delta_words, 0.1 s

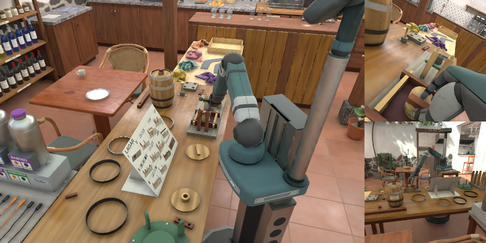R 162 949 1456, -27 96 6, 24 0 97, 12, tips 15 28 124, 16 66 125, 6 43 74. Base. Camera 1049, 0 57 82, 100 0 0

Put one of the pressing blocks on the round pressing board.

R right 0 tipaway 0 close 2t500502500i500498500m500500500 B500500500
